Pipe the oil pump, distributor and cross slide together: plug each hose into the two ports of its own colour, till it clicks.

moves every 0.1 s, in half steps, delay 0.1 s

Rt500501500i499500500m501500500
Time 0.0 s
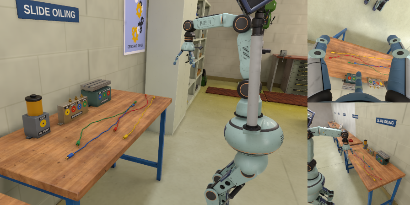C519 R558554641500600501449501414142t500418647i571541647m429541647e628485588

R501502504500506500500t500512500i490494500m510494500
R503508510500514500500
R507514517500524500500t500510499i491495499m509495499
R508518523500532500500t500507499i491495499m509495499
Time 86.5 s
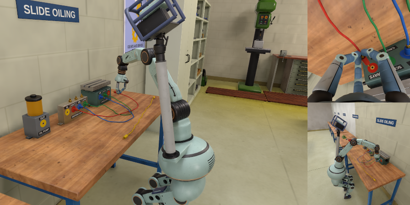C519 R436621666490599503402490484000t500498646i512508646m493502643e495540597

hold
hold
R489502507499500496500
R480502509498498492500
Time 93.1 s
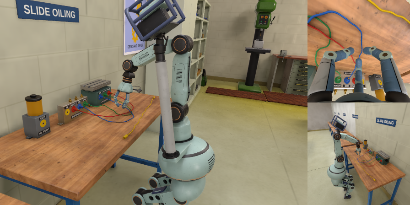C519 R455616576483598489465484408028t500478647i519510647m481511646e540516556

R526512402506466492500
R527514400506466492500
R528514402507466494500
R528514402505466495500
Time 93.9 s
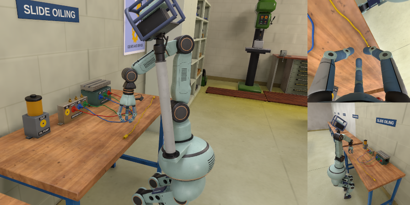C519 R467622533496600496515496401027t500478647i519510647m482511646e539518569

R509504463499490498500
R503502487
hold
hold
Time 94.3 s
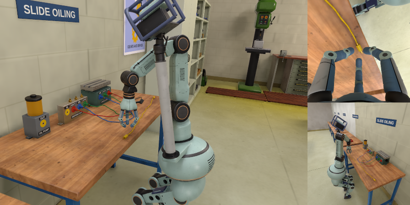C519 R470623524498600497524498403027t500478647i519510647m482511646e534518569

hold
hold
R493520506500498500500
R488542511
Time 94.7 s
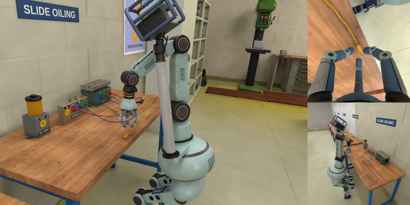C519 R470623524498600497524497403027t500478647i519510647m482511646e534518569

R489560513
R491566513
R494554508
R499538502
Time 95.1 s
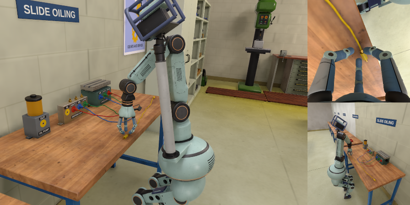C519 R467637527499600497525497403027t500478647i519510647m482511646e525518563

R500518500
hold
hold
R502508499t500504500i496498500m503498500
R502510501
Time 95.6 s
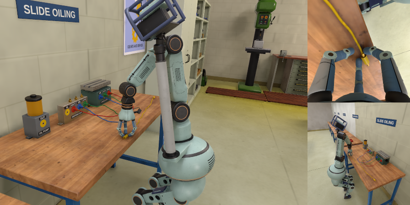C519 R467639527498600497525497403027t500479646i519511646m482511646e524518563

R504510501m504498500
R504512499t500503500i497497500m504498500
Rt500503501i500499501m504497500
Ri501500501m505497500
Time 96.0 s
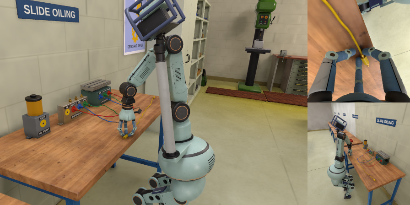C519 R468639527498600497525498403020t500483646i515510646m484509647e524518563

R502514499t500503501
Rt500504500m506497499
Rt500504500i501500500
Rt500504500m506497499
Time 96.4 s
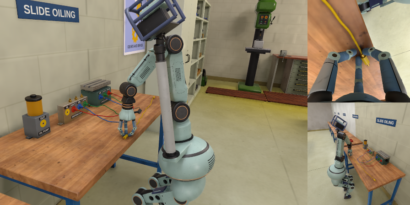C519 R468639527498600497525498403016t500486646i516510646m487507647e524518563

Rt500504501
hold
Rt500504501m506498500
Rt500504500m501500499
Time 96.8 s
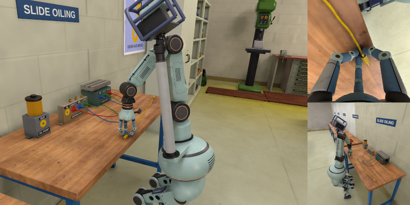C519 R467639527497600497525497403011t500491646i517509646m489506647e524518563

Rt500505500
Rt500505500i500501500
hold
Rt500502498i495497498m507497497
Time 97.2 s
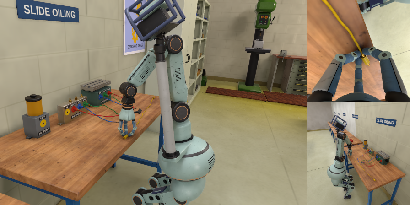C519 R467639527498600497525497403008t500497646i517510646m488506647e524518563

Rt500509494i486491493m516491491
Rt500515489i478486487m523486484
Rt500516489i478487486m523487484
R501506498
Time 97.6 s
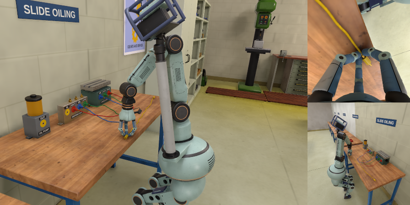C519 R468639527498600497525497403002t500499645i514509645m492505645e524518563

R499484498i480487488
R495460497500502500500m520490486
R482442494500508500500t500511494i485491492m514493491
R467440492500518500500t500508496i488493495m511495494
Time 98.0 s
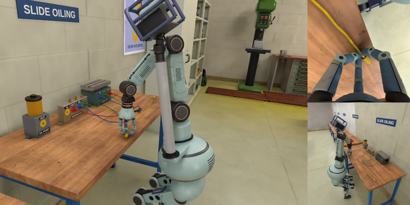C519 R467636527498600497524497403001t500499645i514508645m493503644e526518564

R454454489498528501500t500506496i491495496m509496495
R449470487498532501500t500509495i488494494m512495493
R443476486498534501500t500511493i486493492m515493491
R440478485500536500500t500513492i484492491m517492489
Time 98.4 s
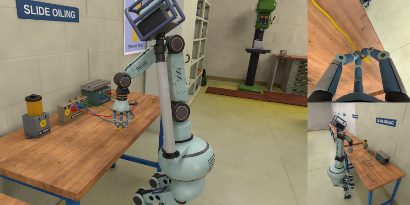C519 R458625525497600496506497400003t500498645i514507645m491504645e525518564

R439478487500536500500t500514491i482491489m519490487
R438480485499534502500t500509495i488494494m513494493
R440482485499534502500t500507496i491496496m510496495
R440484485499536502500
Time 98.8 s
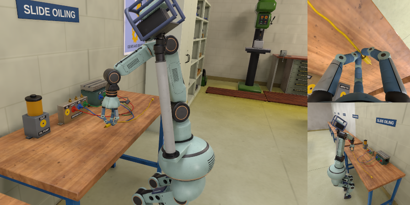C519 R445621522496600497480496402003t500498645i515507645m491503645e517519560

R438484485499536502500
R438486485499536502500
R441488487499534502500
R440490485499534502500
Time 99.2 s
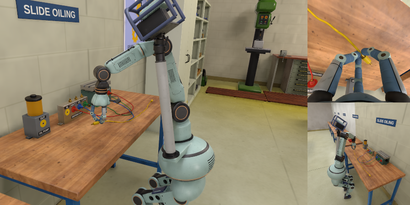C519 R432617519494600497454495411003t500498646i515507645m491504646e508522556

R440492485499536502500
R440494485501536502500
R438496485501536502500
R440498485499534502500
